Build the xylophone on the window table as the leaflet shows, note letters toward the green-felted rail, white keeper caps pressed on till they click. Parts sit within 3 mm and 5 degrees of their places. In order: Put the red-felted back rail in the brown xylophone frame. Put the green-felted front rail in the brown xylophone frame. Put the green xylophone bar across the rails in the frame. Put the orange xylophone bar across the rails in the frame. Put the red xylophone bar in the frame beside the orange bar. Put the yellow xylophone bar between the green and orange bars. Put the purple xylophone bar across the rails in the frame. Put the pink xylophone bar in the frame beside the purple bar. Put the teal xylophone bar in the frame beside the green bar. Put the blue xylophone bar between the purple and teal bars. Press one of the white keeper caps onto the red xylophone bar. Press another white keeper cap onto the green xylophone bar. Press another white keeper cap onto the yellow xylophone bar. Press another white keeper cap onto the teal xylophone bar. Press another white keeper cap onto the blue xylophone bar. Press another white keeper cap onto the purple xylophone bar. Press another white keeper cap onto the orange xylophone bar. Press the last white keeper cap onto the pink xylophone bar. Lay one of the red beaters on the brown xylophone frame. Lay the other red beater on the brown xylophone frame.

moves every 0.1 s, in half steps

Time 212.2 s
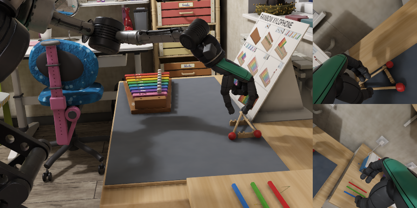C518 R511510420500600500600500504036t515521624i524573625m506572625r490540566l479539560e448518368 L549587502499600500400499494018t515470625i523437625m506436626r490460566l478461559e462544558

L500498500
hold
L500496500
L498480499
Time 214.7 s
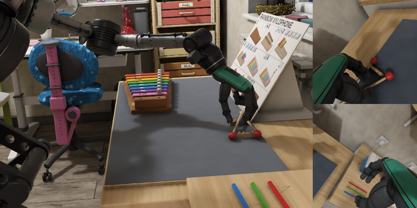C518 R511510420500600500600500504036t515521624i524573625m506572625r490540566l479539560e448518368 L547593500498600497407499536018t515470625i523437625m506436625r490460566l478461559e459546562

L500528496500506500500t500498500i500502500m500503500
L500532496500506500500t500495498m500502499
L499524497t500498500m500502500
L500514500
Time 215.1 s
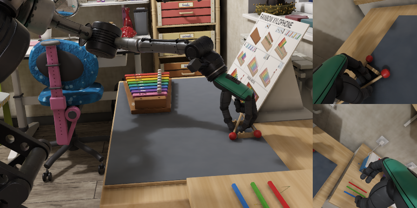C518 R511510420500600500600500504036t515521624i524573625m506572625r490540566l479539560e448518368 L548599499498600497408499539012t515466624i523439625m506439625r490460566l478461559e459547561

hold
hold
Lt500497500i500503500m500502501
Lt500494500i500505500m500504501
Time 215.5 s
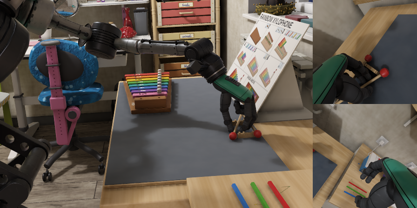C518 R511510420500600500600500504036t515521624i524573625m506572625r490540566l479539560e448518368 L548599499498600497408499539012t515467625i523440625m506440625r490460566l478461559e459548560

Li500505500m500505500
Lt500494500i500505500m500506500
Lt500494500i500506500m500506500
Lt500497499i500502499m500501499
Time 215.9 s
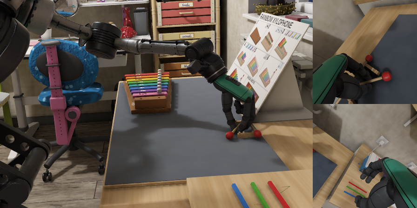C518 R511510419500600500600500504036t515521624i524573625m506572625r490540566l479539560e448518368 L548599499498600497408499539000t515460625i524446626m507446626r490460566l478461559e459548560

Lt500493498i499504499m499504498r500500499l501499499
Lt500493497m499504498r500500497l501499498
Ll501500497
Lr500500497l500500498
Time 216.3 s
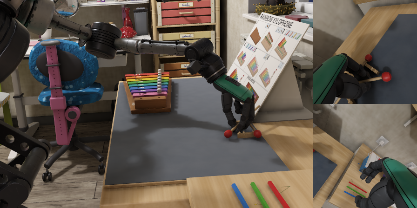C518 R511510420500600500600500504036t515521624i524573625m506572625r490540566l479539560e448518368 L548599499498600497408499539000t515457624i523448626m506448625r490460564l479460558e459548560

Lt501493498i499504498m500503499r500500497l500500498
Lt501491497i499505498m500504498l500500498
Lt501490497r500500497l501499498
Ll501499498
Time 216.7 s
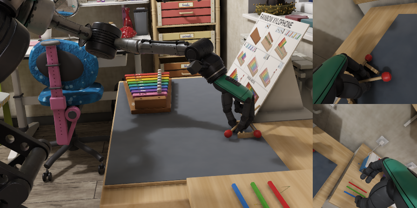C518 R511510420500600500600500504036t515521624i524573625m506572625r490540566l479539560e448518368 L548599499498600497408499539000t515456624i523448625m506449625r490460560l479460554e459548560

Lr500499497l500499498
Ll500499498
Lr500499498
Ll500499499
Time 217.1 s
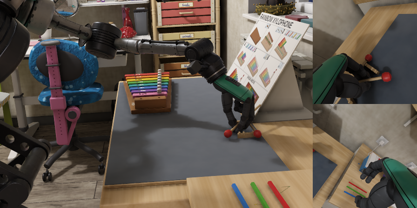C518 R511510420500600500600500504036t515521624i524573625m506572625r490540566l479539560e448518368 L548599499498600497408499539000t515456624i523448625m506449625r490459557l479459552e459548560

Lt501492497r500499499l500499499
Lt501493498i499504499m500503499
Li499503499r500498499
Lt501494498r500499500
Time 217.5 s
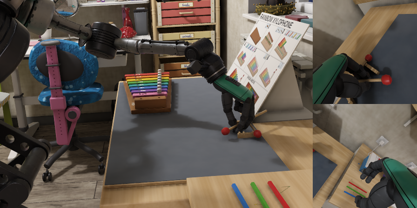C518 R511510420500600500600500504036t515521624i524573625m506572625r490540566l479539560e448518368 L548599499498600497408499539000t515456624i523448626m506449625r490457556l478458551e459548560

Ll500501501
hold
Lr500500501
Lt500494498i500503499m500502499l501500501
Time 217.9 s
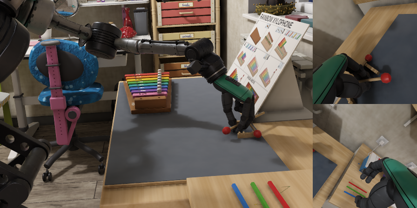C518 R511510420500600500600500504036t515521624i524573625m506572625r490540566l479539560e448518368 L548599499498600497408499539000t515456624i523448626m506449625r490457557l478459552e459548560

Lr500501501
hold
Lt500495498
hold
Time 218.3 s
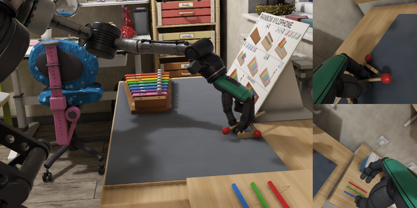C518 R511510420500600500600500504036t515521624i524573625m506572625r490540566l479539560e448518368 L548599499498600497408499539000t515456624i524448626m506449625r490458558l479459553e459548560

Lr499500501
hold
hold
Lt500496499i499501499m500501499r500500501l501501501
Lt500503500i500496500m500496500r500501503l500500502
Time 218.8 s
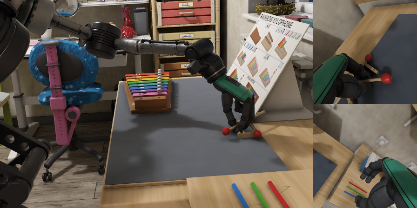C518 R511510420500600500600500504036t515521624i524573625m506572625r490540566l479539560e448518368 L548599499498600497408499539000t515457624i524448625m506448625r490458559l479459553e459548560

Lt500510500i501490501m500490500r501502504l501503503
Lt500513501i500489501m500489501r500502504l500501505
Li500491500r500501503l500501504
Lt500505500i500493500r500500502
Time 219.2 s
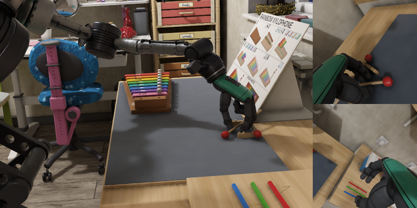C518 R511510420500600500600500504036t515521624i524573625m506572625r490540566l479539560e448518368 L547599499498600497408499539015t515469625i524437626m506440625r490460564l478461558e459548561

Lm500496501r500500502l500500502
Li500501500m500495501r500499502
hold
Lm500494501
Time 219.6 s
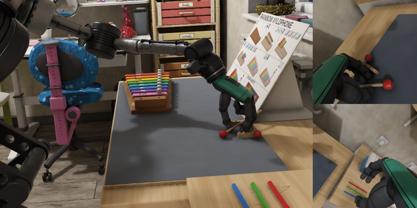C518 R511510420500600500600500504036t515521624i524573625m506572625r490540566l479539560e448518368 L547599499498600497408499539016t515469624i524436626m506440624r490460566l478461560e458548561

Lm500493501
hold
L502490501m500493502
L502472501m500492503
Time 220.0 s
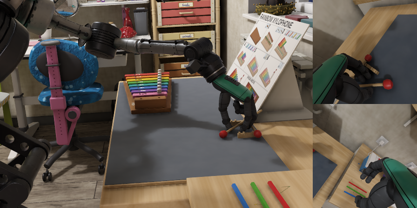C518 R511510420500600500600500504036t515521624i524573625m506572625r490540566l479539560e448518368 L547598499498600497408499539018t515469624i524437626m506436625r490460566l478461560e458548561

L504452500
L503438499m500500501
L500446500m500504499
L498468499m500505499
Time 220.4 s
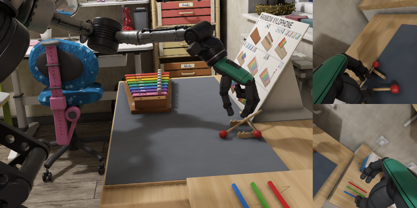C518 R511510419500600500600500504036t515521624i524573625m506572625r490540566l479539560e448518368 L548588499498600497408499539019t515470624i524437626m506434626r490460566l478461560e460544562

Lm500503499
hold
hold
L499478502
L499464502e505482508
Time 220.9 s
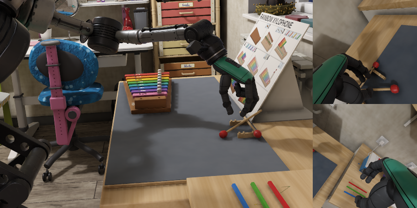C518 R511510420500600500600500504036t515521624i524573625m506572625r490540566l479539560e448518368 L547586499497600497408499539018t515470624i524437626m506437626r490460566l478461560e460544562

L502494501e502492504
L499542502e495512497
L499558502e492522495
L502542501e493516496
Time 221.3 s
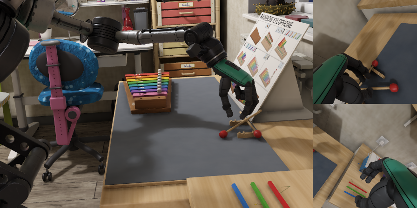C518 R511510420500600500600500504036t515521624i524573625m506572625r490540566l479539560e448518368 L548590499497600497408499539018t515470624i524437626m506437626r490460566l478461560e460544562

L500522500e497508498
hold
hold
hold
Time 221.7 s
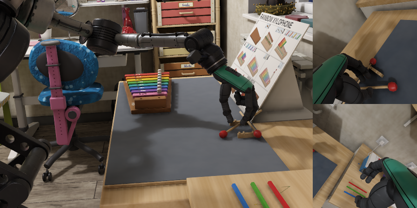C518 R511510420500600500600500504036t515521624i524573625m506572625r490540566l479539560e448518368 L548593499498600497408499539018t515470624i524437626m506437626r490460566l478461560e459545562

L500478500
L498454499500504500500
L492436497498518499500
L483442496500532500500
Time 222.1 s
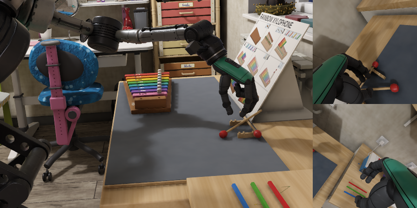C518 R511510419500600500600500504036t515521624i524573625m506572625r490540566l479539560e448518368 L547586499498600496410500544018t515470624i524437626m506437626r490460566l478461560e460543563

L481490497500538500500
L481546497500534500500
L488566500499520502500
L497546501
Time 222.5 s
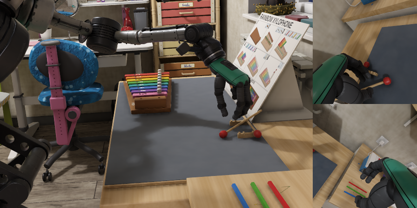C518 R511510420500600500600500504036t515521624i524573625m506572625r490540566l479539560e448518368 L544590499497600497422500562018t515470624i524437626m506437626r490460566l478461560e459545564

L501522498
L498508499
hold
hold
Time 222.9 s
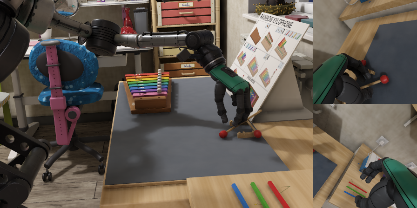C518 R511510419500600500600500504036t515521624i524573625m506572625r490540566l479539560e448518368 L544593498497600497422500563018t515470624i524437626m506437626r490460566l478461560e458546563

L500516500500504500500
L501530498500506500500t500498500i500503500m500503500
L501532498t500496499i500502499m500502499r500500499l501500499
L501522498501502498500t500498500i500502500m500502500
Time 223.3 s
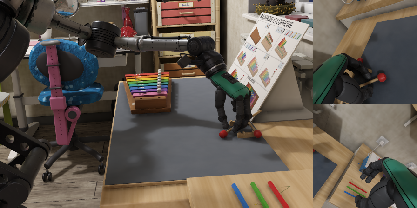C518 R511510420500600500600500504036t515521624i524573625m506572625r490540566l479539560e448518368 L544598498496600497424500565014t515468624i524439625m506439625r490460566l479461560e458547562

L500512500t500498499i500502499m500502499l500500499
Lt500496499i499503499m500503499r500500497l500500498
Lt500501500i500499500m501500500r500500501l500500501
Lt500501501i500500501m500501501l500500501
Lt500499501i500502501m500503501r500500502
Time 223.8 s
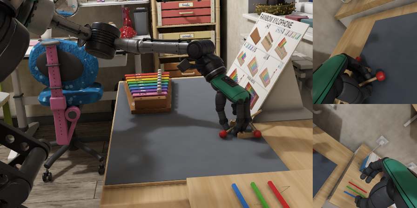C518 R511510420500600500600500504036t515521624i524573625m506572625r490540566l479539560e448518368 L544599498497600497424500565011t515466624i524440625m507440625r490460566l479461560e458548562

Li500504500m500504500
Lt500495500i500505500m500505500
Lt500495500i500505500m500505500
Li500505500m500505500
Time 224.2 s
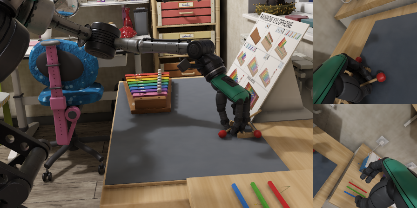C518 R511510420500600500600500504036t515521624i524573625m506572625r490540566l479539560e448518368 L544599498497600497424500565002t515462624i524445626m506445626r490460566l479461560e458548562

Lt500496500i500505500
Lt500499499i500502499m500501499
Lt500494498i499504498m499503498r500500498l500500498
Lt500493498m499504499r500500497l501500497
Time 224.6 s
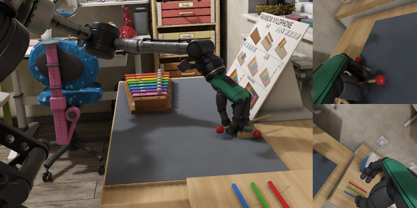C518 R511510420500600500600500504036t515521624i524573625m506572625r490540566l479539560e448518368 L544599498497600497424500565000t515459624i524449625m506449625r490460566l478461559e458548562

Lr500500497
Lr500500497l501500497
Lr500500497
hold
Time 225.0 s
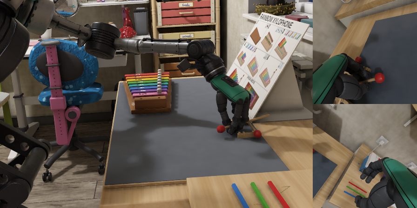C518 R511510419500600500600500504036t515521624i524573625m506572625r490540566l479539560e448518368 L544599498497600497424500565000t515458624i524449625m506450625r490460561l479461555e458548562

Lr500499498l500499499
Lt501494498i499504499m500503498l500499499
Lt501491497m500504498r500499498l500499498
Li499505499r500499497
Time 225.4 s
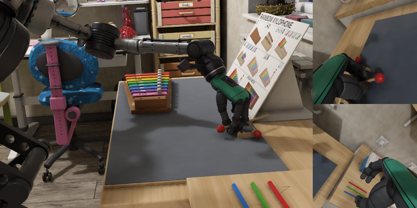C518 R511510420500600500600500504036t515521624i524573625m506572625r490540566l479539560e448518368 L544599498497600497424500565000t515458624i524449625m506450625r490459559l479460553e458548562

Li499505498l500499498
hold
Lt501491497m500504498r499499498l500499499
Ll500499499
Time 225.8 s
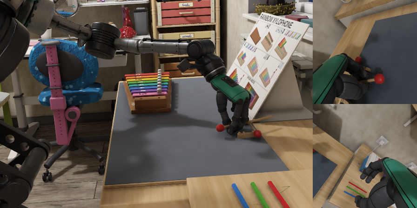C518 R511510420500600500600500504036t515521624i524573625m506572625r490540566l479539560e448518368 L544599498497600497424500565000t515457624i524450625m506450625r490458556l478458552e458548562

Lt501492497
Lt501493498i499504499m500503499
Li499503499
Lt500494498l500501500
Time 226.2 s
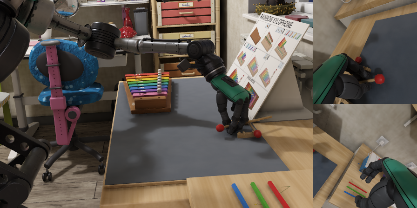C518 R511510420500600500600500504036t515521624i524573625m506572625r490540566l479539560e448518368 L544599498497600497424500565000t516458624i524450625m506451625r490458556l478458551e458548562

Lt500495498m500502499r500500501l501501501
Li499503499r500500502l501501502
Lr500500503
Lt500494498m499502499
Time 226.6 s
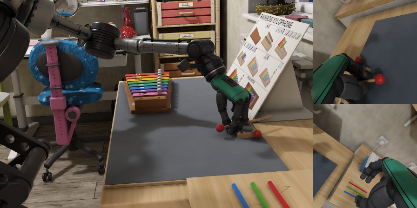C518 R511510420500600500600500504036t515521624i524573625m506572625r490540566l479539560e448518368 L544599498497600497424500565000t515458624i524450625m507451625r490458558l479459553e458548562

hold
hold
hold
Lt500496499i499501499m500500499r500501500l500500501
Lt500502500i500496500m500495500r500500502
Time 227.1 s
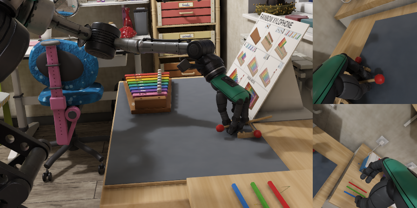C518 R511510420500600500600500504036t515521624i524573625m506572625r490540566l479539560e448518368 L544599498497600497424500565000t515458624i524449625m506450625r490458559l478459554e458548562

Lt500509501i501489501m500489501r500502506l501502505
Lt500512500i500491500m500488500l501502505
Lt500511500i500492500m500490500r500501504
Lt500508500i499495500r500500502l500500502
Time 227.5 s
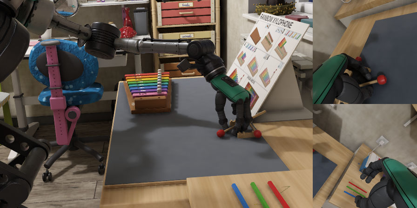C518 R511510420500600500600500504036t515521624i524573625m506572625r490540566l479539560e448518368 L544599498497600497424500565017t515469624i524439625m506437625r490460565l479461559e458548562

Lt500502500m500499500
Li500499500
hold
hold
L498490499t500499500
